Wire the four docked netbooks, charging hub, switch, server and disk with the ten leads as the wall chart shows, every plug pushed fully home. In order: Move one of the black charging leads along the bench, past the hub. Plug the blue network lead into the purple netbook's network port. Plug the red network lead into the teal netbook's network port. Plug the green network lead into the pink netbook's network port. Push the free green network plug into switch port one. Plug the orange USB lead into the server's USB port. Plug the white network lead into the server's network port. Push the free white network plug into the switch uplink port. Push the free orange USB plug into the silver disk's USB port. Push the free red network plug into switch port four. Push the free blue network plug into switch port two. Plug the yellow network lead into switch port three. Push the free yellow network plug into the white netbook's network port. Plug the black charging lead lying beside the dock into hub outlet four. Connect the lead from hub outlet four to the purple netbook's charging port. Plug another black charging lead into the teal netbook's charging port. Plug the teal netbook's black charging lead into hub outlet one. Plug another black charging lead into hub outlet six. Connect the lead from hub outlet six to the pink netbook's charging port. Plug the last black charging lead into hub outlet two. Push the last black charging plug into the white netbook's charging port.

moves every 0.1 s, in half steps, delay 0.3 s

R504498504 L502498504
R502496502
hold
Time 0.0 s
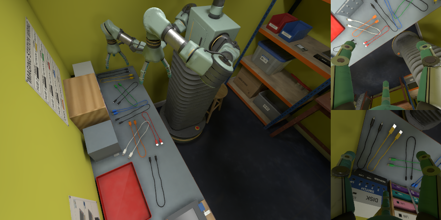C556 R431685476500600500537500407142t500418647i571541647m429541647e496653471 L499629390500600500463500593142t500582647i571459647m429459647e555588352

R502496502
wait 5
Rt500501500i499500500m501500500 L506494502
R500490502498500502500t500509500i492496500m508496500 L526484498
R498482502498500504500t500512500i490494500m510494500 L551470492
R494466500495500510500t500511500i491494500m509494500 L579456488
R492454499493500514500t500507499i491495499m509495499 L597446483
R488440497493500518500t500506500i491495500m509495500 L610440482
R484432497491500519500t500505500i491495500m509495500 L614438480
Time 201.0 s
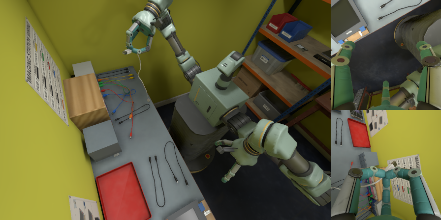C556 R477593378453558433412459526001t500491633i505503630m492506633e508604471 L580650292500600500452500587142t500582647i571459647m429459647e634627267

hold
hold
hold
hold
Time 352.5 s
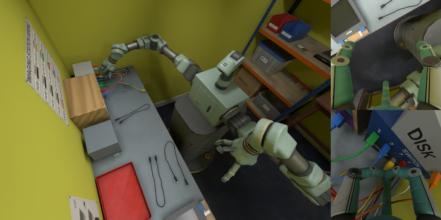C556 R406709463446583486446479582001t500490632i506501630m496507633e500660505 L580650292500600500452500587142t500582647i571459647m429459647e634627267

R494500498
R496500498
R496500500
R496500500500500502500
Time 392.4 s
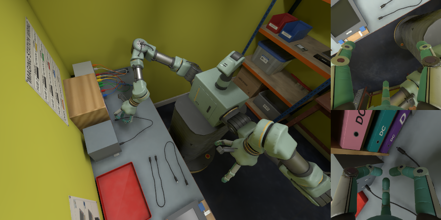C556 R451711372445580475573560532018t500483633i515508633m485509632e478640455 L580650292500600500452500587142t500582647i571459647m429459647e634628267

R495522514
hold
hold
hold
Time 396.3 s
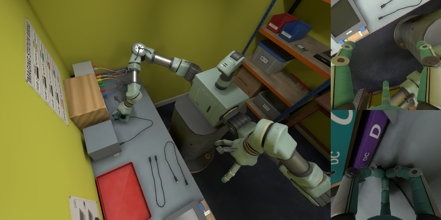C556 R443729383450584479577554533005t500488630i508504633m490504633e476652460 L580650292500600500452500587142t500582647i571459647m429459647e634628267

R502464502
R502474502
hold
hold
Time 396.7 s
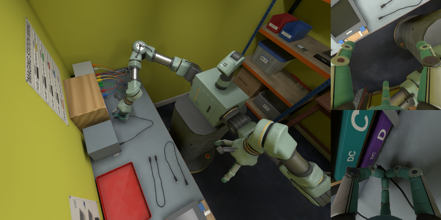C556 R443723383450584479577554533005t500488630i508504633m490504633e477649462 L580650292500600500452500587142t500582647i571459647m429459647e634628267

hold
hold
Rt500500501i496499498m505499498
hold
hold
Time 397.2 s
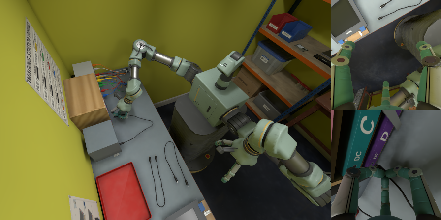C556 R443721383450584479577554533005t500488630i508503633m490504633e478647462 L580650292500600500452500587142t500582647i571459647m429459647e634628267

hold
R502502498495496508500t500501499i494498496m506498496
R500508494491492515500t500503499i492496495m508497495
R501510492491490517500i491496494m509497494
R500508494491492515500t500503499e498514502
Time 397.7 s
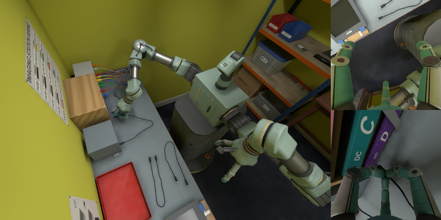C556 R443721383450584479577554533005t500488631i508504633m490504633e478647462 L580650292500600500452500587142t500582647i571459647m429459647e634628267

R500504496m509496494e498508498
R500500498498498506500t500502500i491497494m510497494
hold
R502498500t500502499i490497493
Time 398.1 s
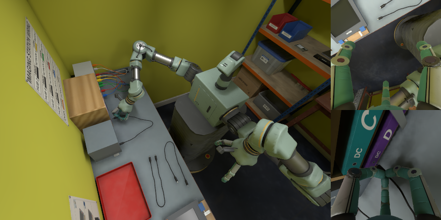C556 R443722382444578472570562534002t500491630i508502633m491503633e477650464 L580650292500600500452500587142t500582647i571459647m429459647e634628267

Rt500502499i490496493m510497493
Ri489496493
hold
Rt500503499m511497493
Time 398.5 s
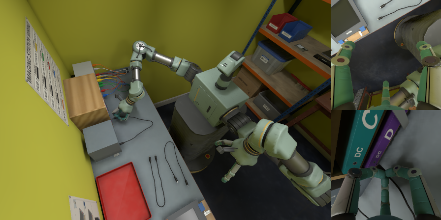C556 R442722381443577472569564534002t500491630i508502633m491503633e477650463 L580650292500600500452500587142t500582647i571459647m429459647e634628267

hold
hold
hold
hold
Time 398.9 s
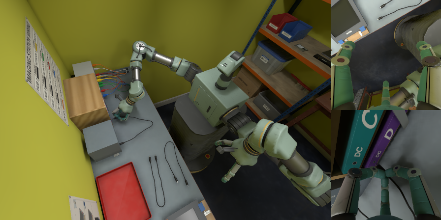C556 R443723381443577472569564534002t500491630i508502634m491502634e477650463 L580650292500600500452500587142t500582647i571459647m429459647e634628267

R500496502
R496494502498502504500
R492494501
R492496499
R494500496m511496492
R496502496i488496492
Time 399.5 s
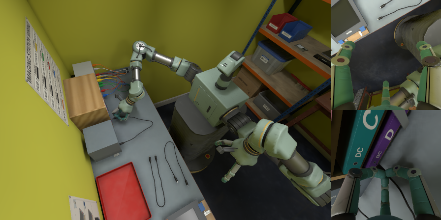C556 R442722381442577472569564534002t500492631i508502634m491503634e477650463 L580650292500600500452500587142t500582647i571459647m429459647e634628267

R498502496t500503498
R498502496m512496492
R498500496i488495491
R496498498
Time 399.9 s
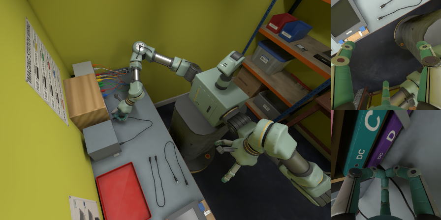C556 R441722381442576471569565533002t500492631i508502634m491502634e477650463 L580650292500600500452500587142t500582647i571459647m429459647e634628267

R494494500t500504498
R494494500
R494494500m513496491
hold
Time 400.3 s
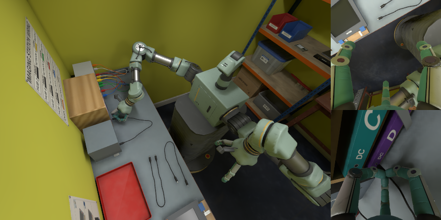C556 R441723380442576472569565533001t500492630i508502634m491502634e477651462 L580650292500600500452500587142t500582647i571459647m429459647e634628267

R494496500i487494491
hold
Rm513495491
hold
hold
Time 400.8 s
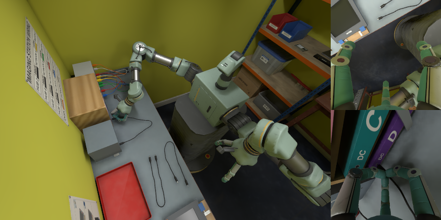C556 R440723380442576472569565533001t500492631i508503634m491503634e477651462 L580650292500600500452500587142t500582647i571459647m429459647e634628267

R494496500
R492496497500502502500
R488496497
R486496495
R482496495
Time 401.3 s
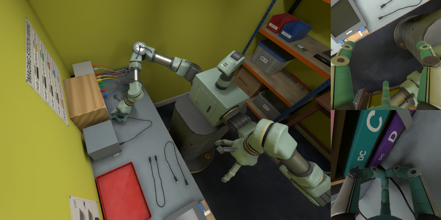C556 R440723380442576472569565533001t500492631i508503634m491503634e477651462 L580650292500600500452500587142t500582647i571459647m429459647e634628267

R480496495
R478496492
R480498493
R480496495
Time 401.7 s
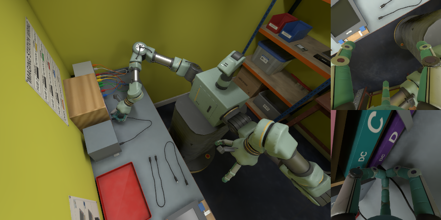C556 R439722380441576472569565533001t500493631i508503634m491504634e477651461 L581650292500600500452500587142t500582647i571459647m429459647e634628266

Rt500503498
hold
R482498495
hold
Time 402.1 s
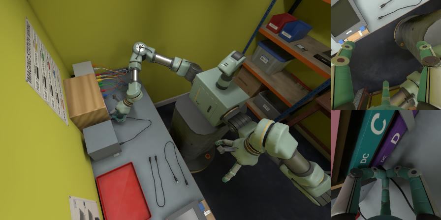C556 R438722379442576472569565533001t500493630i508504634m491505634e476651461 L581650292500600500452500587142t500582647i571459647m429459647e634628266

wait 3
R498500502500500500500
hold
R498500500
hold
R496498500
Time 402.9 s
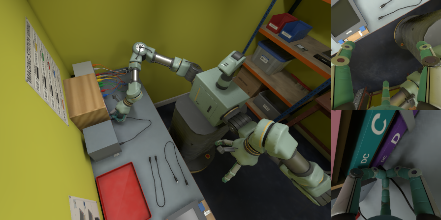C556 R438722379442576472569565533001t500494630i508505634m491505634e476651461 L581650292500600500452500587142t500582647i571459647m429459647e634628266

hold
R492498497
R490498497
R488498497
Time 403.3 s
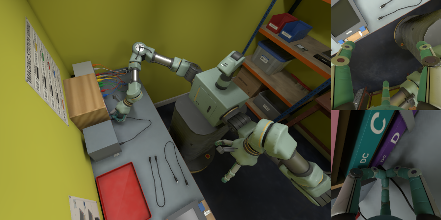C556 R439722379442577472569564533001t500493630i508504634m491504634e476651461 L580650292500600500452500587142t500582647i571459647m429459647e634628266

hold
R488498497
hold
hold
hold
